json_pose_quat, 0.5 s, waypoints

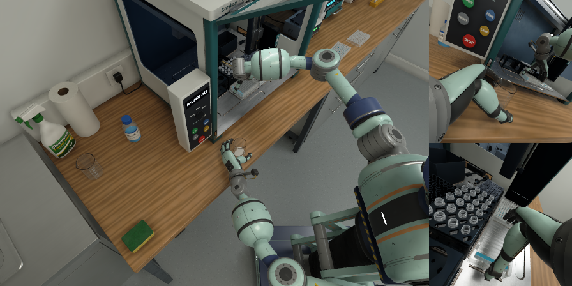R 426 -706 927, 9 -10 -99, -71 -71 1, 96, tips 15 -23 118, 21 117 118, 4 115 122, -13 116 116. L 463 -364 902, -45 -78 -43, -80 57 -19, 80, tips 15 1 124, 21 -94 126, 4 -94 125, -12 -95 122. Camera 558 215 1826, 1 -55 -84, -100 -1 -1
{"right": {"position": [0.426, -0.706, 0.927], "rotation": [0.030, 0.921, -0.382, 0.061], "gripper": 0.096, "thumb": [0.015, -0.023, 0.118], "index": [0.021, 0.117, 0.118], "middle": [0.004, 0.115, 0.122], "ring": [-0.013, 0.116, 0.116]}, "left": {"position": [0.463, -0.364, 0.902], "rotation": [0.433, 0.342, -0.772, 0.316], "gripper": 0.080, "thumb": [0.015, 0.001, 0.124], "index": [0.021, -0.094, 0.126], "middle": [0.004, -0.094, 0.125], "ring": [-0.012, -0.095, 0.122]}}

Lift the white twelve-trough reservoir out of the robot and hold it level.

{"right": {"position": [0.427, -0.706, 0.925], "rotation": [0.025, 0.921, -0.383, 0.063], "thumb": [0.015, -0.001, 0.124], "index": [0.021, 0.104, 0.122], "middle": [0.004, 0.103, 0.124], "ring": [-0.013, 0.112, 0.118]}, "left": {"position": [0.463, -0.365, 0.901], "rotation": [0.433, 0.343, -0.771, 0.316], "index": [0.021, -0.094, 0.125]}}
